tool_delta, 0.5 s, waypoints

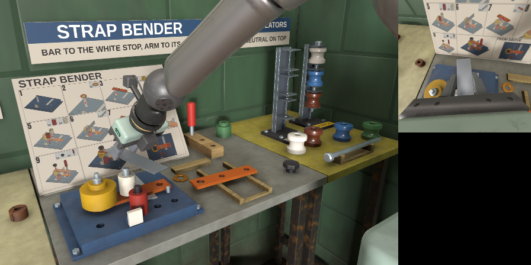R -176 278 674, -50 72 47, 69 0 73, 37. Camera 404, -1 33 94, 100 2 0

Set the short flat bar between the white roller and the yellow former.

R508455505481500520463
